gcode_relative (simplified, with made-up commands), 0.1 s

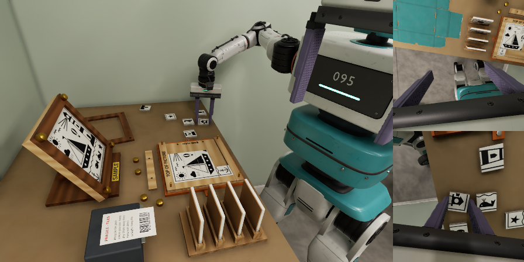R 187 -495 876, 0 0 -100, 83 -55 0, 47. L 358 105 1237, 0 0 -100, 0 -100 0, 128. Base. Camera 708 259 1391, -46 -71 -53, -85 52 5

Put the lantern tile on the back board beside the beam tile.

T1 G91 G1 X0.0 Y0.0 Z0.0 A0.0 B0.0 C0.0 S7.4
